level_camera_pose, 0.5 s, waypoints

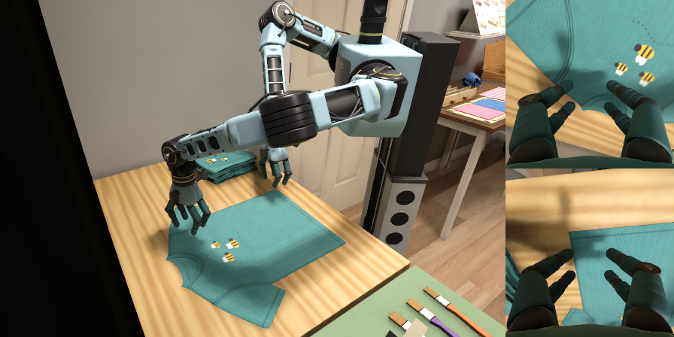R 73 569 926, 0 100 0, 48 0 -88, 44, tips 19 -30 131, 19 30 131, -19 30 131, -19 -30 131. L -172 576 706, 0 100 0, 86 0 -52, 45, tips 19 31 131, 19 -31 131, -19 -30 131, -19 30 131. Base. Camera 651, 0 50 87, 100 0 0
R518642482500600500548500412044t500500500i500500500m500500500r500500500 L457644427500600500586500448045t500500500i500500500m500500500r500500500 B500500500

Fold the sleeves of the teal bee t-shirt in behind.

R524654475500600500555500416045 L450654426500600500556500417045t500499500i500500501m500499500r500500501
